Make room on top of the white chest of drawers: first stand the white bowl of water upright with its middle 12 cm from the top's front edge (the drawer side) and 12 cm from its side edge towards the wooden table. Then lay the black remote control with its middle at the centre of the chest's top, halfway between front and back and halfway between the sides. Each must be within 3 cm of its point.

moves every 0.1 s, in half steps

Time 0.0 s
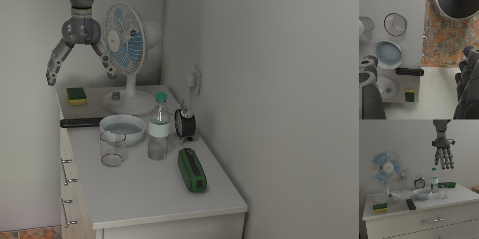C526 R437672665500600500404500472152t500408676i530590678m500590678r470590678e403560583

hold
Rt500498499i500503499m500503499r500503499
Rt500490494i500510495m500510495r500510495
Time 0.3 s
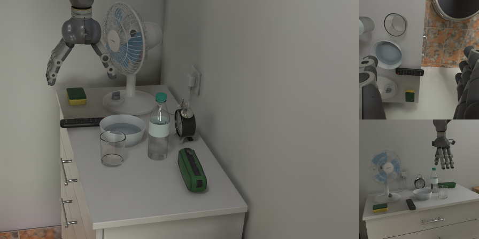C526 R437672665500600500404500472152t500407676i530592678m500592678r470592678e403560583

Rt500480487i500520488m500520488r500520488
Rt500475482i500522485m500522485r500522485
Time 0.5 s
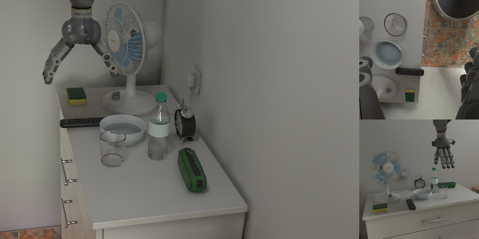C526 R437672665500600500404500472152t500396669i530604671m500604671r470604671e403560583

Rt500479483i500518487m500518487r500518487
Rt500488489i500511491m500511491r500511491
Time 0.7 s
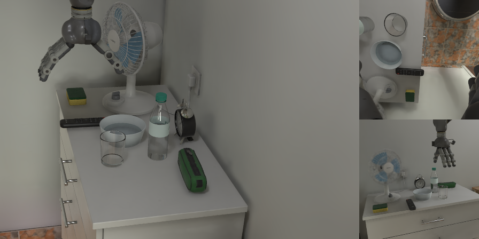C526 R437672665500600500404500472152t500384659i530615663m500615663r470615663e403560583

Rt500495495i500506496m500506496r500506496
Rt500498498
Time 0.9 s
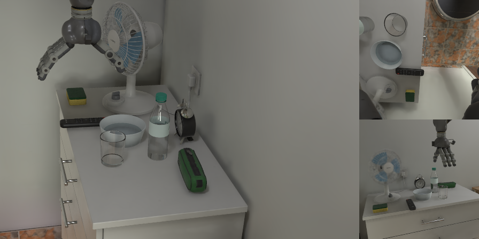C526 R437672665500600500404500472152t500381656i530618660m500618660r470618660e403560583

Rt500500501i500499501m500499501r500499501
R503506505t500509508i500488507m500488507r500488507
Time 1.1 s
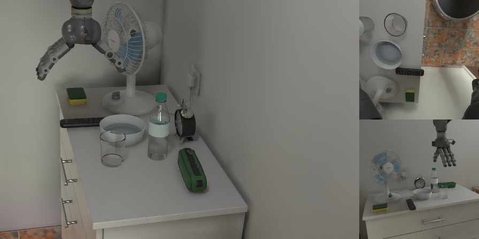C526 R438672665500600500404500472152t500381656i530617661m500617661r470617661e403560583

R509514511500502500500t500513511i500487508m500487508r500487508
R519528519500504500500t500513510i500489507m500489507r500489507
